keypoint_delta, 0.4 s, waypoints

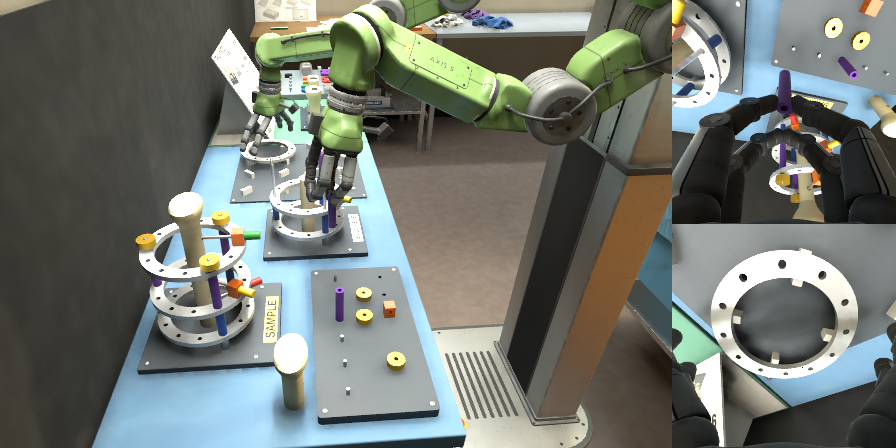R -196 525 1247, -12 99 6, -44 0 -90, 126, tips 18 -95 132, 18 95 133, -18 95 133, -18 -95 133. L -24 385 687, -24 97 -8, 29 -1 -96, 7, tips 18 12 146, 18 -12 147, -18 -6 145, -18 5 145. Base. Camera 564, 0 54 84, 100 0 0

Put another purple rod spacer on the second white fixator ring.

R500500500t500500500i500500500m500500500r500500500 L485422601493501520506501508t500486493i500521490m500517491r500483491 B500500500
